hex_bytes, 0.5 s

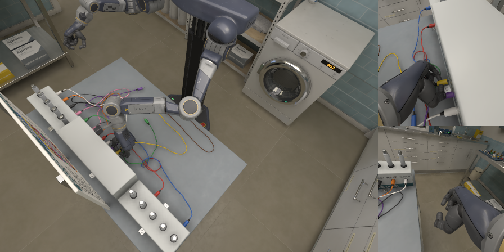R -503 852 879, 9 91 -41, -98 0 -21, 10, tips 17 29 106, 17 65 108, 7 43 74, -10 40 66, -21 39 60. L -228 937 350, -41 89 -19, -80 -25 54, 1, tips 16 -35 106, 19 -57 107, 7 -45 63, -10 -43 56, -22 -41 51. Base. Camera 982, 9 88 47, 100 -10 0

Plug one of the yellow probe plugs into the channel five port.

7FF804803800800800E5D80080080080080080080080080080080080080080080085E81682D84F840739FE77EF7FB7F1800800800800800800800800800800800800800800800
